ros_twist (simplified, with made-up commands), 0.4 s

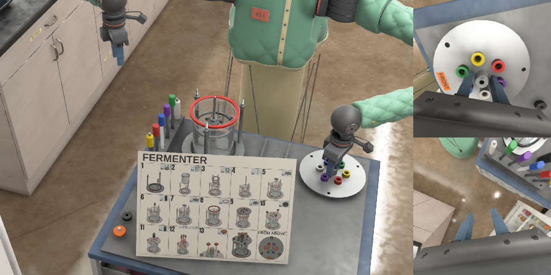R 555 -428 291, 0 0 -100, 78 63 0, 39. L 613 297 43, 0 0 -100, 91 -42 0, 37. Base. Camera 1897 184 1304, -71 -17 -68, -25 97 2

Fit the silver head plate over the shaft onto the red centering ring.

right_twist: {linear: {x: 0.000, y: 0.000, z: 0.000}, angular: {x: 0.00, y: 0.00, z: 0.00}}
right_gripper: {position: 0.039}
left_twist: {linear: {x: 0.000, y: -0.001, z: 0.001}, angular: {x: 0.00, y: 0.00, z: 0.00}}
left_gripper: {position: 0.000}
cmd_vel: {linear: {x: 0.000, y: 0.000}, angular: {z: 0.000}}
